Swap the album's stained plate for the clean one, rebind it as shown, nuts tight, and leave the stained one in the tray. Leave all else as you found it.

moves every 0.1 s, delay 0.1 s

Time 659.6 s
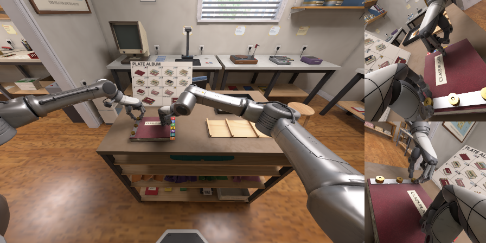C542 R473618378482598500436488576000t522548587i518555635m507547580r489544572e582571334 L434616391500600499412500452016t516467634i526435635m506435635r489454560e370554306 E500542

L500500500501474500500t499508500i500490500m500488499r500501506
Ri498511502 L501500500501473500500t499505500m500492500r500500507
L502499500501470500500i499498500r500501506
Ri498510502 L501499499501466500500m501500501r500501505
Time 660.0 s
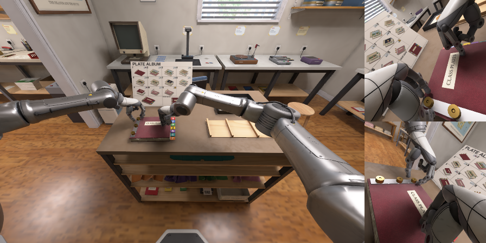C542 R473619378482598500436488576000t522548587i518555635m507547580r489544572e582571334 L434616391500600499436499423034t514474634i526424635m506424635r489455566e367552302 E500542

L501499499501462500500t501496500i500502500m501501500r500502504
L501499500501458500500t501495500i500504500m500505500
L501500500501454500500m500505500r500500501
L502500500501449500500t501496500i500504500m500505500e521516522
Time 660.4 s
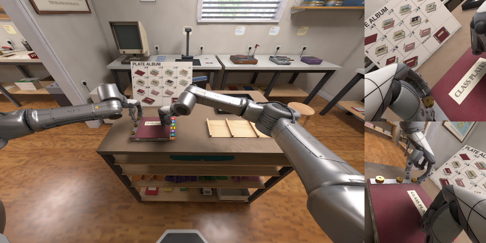C542 R473619378482598500436488576000t522548587i518554635m507547580r489544572e582571334 L433616391500600499487499401028t515471634i526427635m507426635r489457571e367557302 E500542

L502501500501445501500i500504500m500505500
L502501501500444501500t500497500i500504500m500505500
L502500500500453501500t500497500i500504500m500505500
L502499500500473502500t500497500i500504500m500505500e523504519
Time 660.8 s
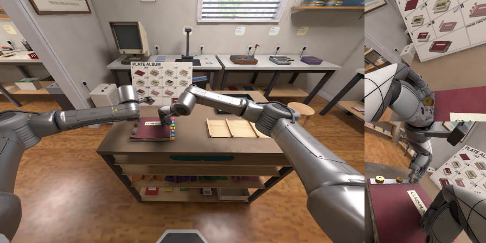C542 R473619378482598500436488576000t522548587i518554635m507547580r489544572e582571334 L434617391502600500559499419019t516467634i526432635m507432635r489456571e377564311 E500542

Lt501497500i500504500m500505500
L500499500500498501500t500501500i500504500m500500499
Lt500499500i499500500m500501499
Lt500494498i499501499m500503498r500500499
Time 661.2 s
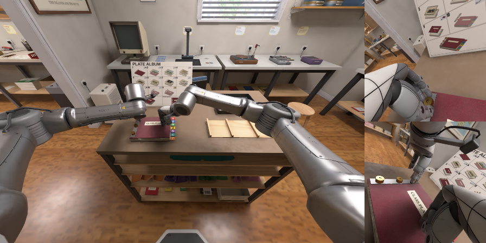C542 R473619378482598500436488576000t522548587i518554635m507547580r489544572e582571334 L434617391500600500571500429016t516467634i526435636m507435635r489456571e382565316 E500542

Lt501491498i499502499m500505499r500500497
Lt501493498m500504499
Ri499510502 Lt500493498i500503499r500500497
L501499501t500493498i500504499r500500497
Lt500493498r500500497
